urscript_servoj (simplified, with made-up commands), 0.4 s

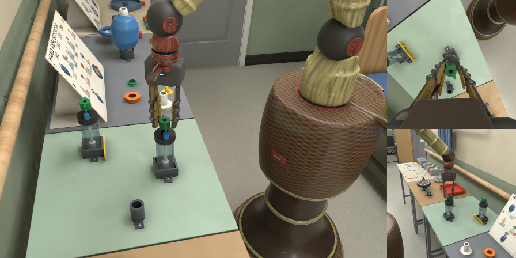R joints 16 7 32 94 0 46 126, 547 -145 192, 1 0 -100, -63 78 -1, 36. Torso joints 184. Camera 976 507 759, -50 -62 -61, -79 61 4
servoj([0.2739, 0.1259, 0.5564, 1.6423, -0.0011, 0.8072, 2.1932])
rq_move(185)
set_torso([0.184])

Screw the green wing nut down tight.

servoj([0.2756, 0.1137, 0.5471, 1.6439, 0.0032, 0.8252, 2.1874])
rq_move(102)
